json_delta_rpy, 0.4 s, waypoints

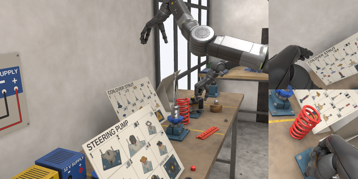R 458 -286 122, 0 0 -100, 84 55 0, 16, tips 15 25 125, 15 68 126, 6 44 74, -10 40 66, -21 39 59. L 614 46 502, 0 0 -100, -100 0 0, 96, tips 15 12 123, 21 -106 124, 4 -106 125, -13 -107 122, -28 -104 102. Base. Camera 78 1254 567, 47 -85 -23, -88 -48 -5

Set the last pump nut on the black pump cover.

{"right": {"position": {"x": -76.6, "y": 15.4, "z": -40.0}, "rotation": {"roll": 0.3, "pitch": 0.3, "yaw": 27.3}, "thumb": {"thumb_x": 0.3, "thumb_y": 0.5, "thumb_z": 0.2}, "index": {"index_x": -0.1, "index_y": 0.0, "index_z": 0.0}, "middle": {"middle_x": -0.1, "middle_y": 0.0, "middle_z": 0.1}, "ring": {"ring_x": 0.0, "ring_y": 0.1, "ring_z": -0.4}, "little": {"little_x": -0.1, "little_y": -0.8, "little_z": -1.1}}, "left": {"position": {"x": 0.4, "y": 0.2, "z": -0.3}, "rotation": {"roll": -0.1, "pitch": 0.1, "yaw": 0.0}}, "base": {"forward": 0.0, "left": 0.3, "turn_left": 0.0}}
